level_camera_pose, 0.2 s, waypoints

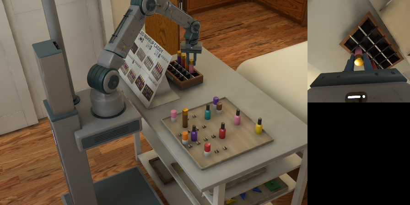R 151 1056 1809, -1 100 0, -98 -1 19, 25. Camera 1161, -3 59 81, 100 5 0
R538764702499600500402499519025

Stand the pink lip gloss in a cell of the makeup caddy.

R537765702499600500402499519000
